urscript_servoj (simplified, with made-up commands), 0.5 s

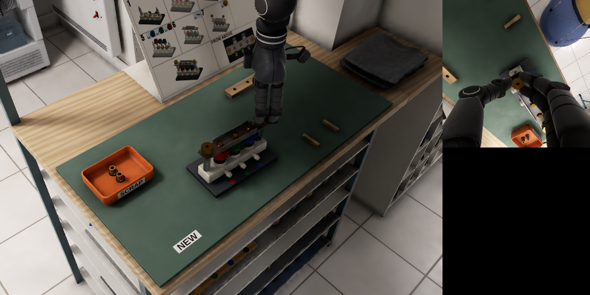R joints 117 30 -114 110 -72 21 32, 707 -100 126, -4 3 -100, -73 68 5, 11, tips 0 -18 175, 15 14 177, -15 17 178. Torso joints 605. Base. Camera 297 534 785, 44 -54 -72, -75 -66 4
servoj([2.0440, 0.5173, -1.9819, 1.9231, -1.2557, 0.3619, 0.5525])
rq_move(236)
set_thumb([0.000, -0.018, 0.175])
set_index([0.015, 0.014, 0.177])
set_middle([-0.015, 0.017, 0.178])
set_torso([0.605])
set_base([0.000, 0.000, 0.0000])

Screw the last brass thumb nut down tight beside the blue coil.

servoj([2.0684, 0.5153, -2.0146, 1.9322, -1.2152, 0.3669, 0.8260])
rq_move(255)
set_thumb([0.000, -0.003, 0.169])
set_index([0.015, 0.005, 0.173])
set_middle([-0.015, 0.001, 0.171])
set_base([0.000, 0.000, 0.0001])
